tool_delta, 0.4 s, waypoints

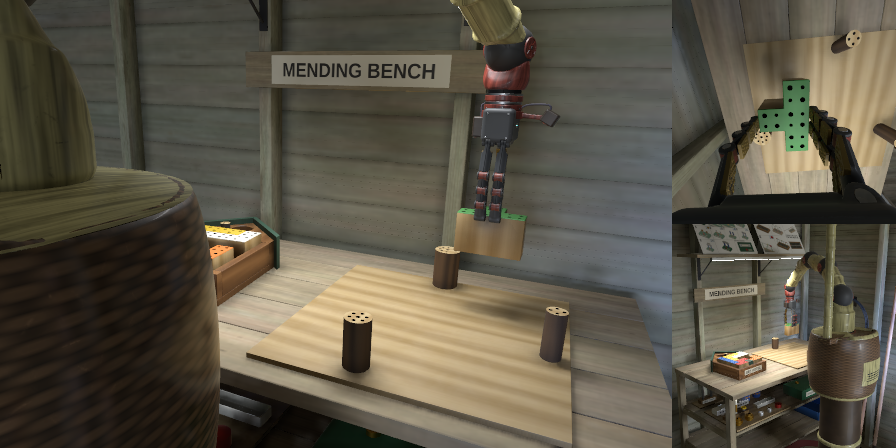R 296 194 885, 1 100 -1, -45 0 -89, 78. Base. Camera 1240, 1 26 97, 100 -3 0

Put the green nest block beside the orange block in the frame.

R390534498498500578491 B500500500
